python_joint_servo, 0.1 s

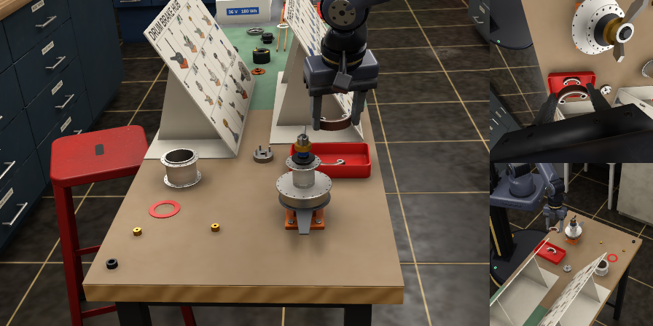R joints 44 29 96 -16 46 -120, 356 -341 132, -1 -26 -97, 100 -6 1, 59. Torso joints 518. Camera 682 545 573, -16 -86 -48, -97 22 -7
arm.servo_j([0.760, 0.512, 1.669, -0.273, 0.804, -2.092])
arm.gripper.move(0.059)
torso.move(0.518)

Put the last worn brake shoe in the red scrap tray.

arm.servo_j([0.850, 0.644, 1.557, -0.305, 0.804, -1.967])
arm.gripper.move(0.049)
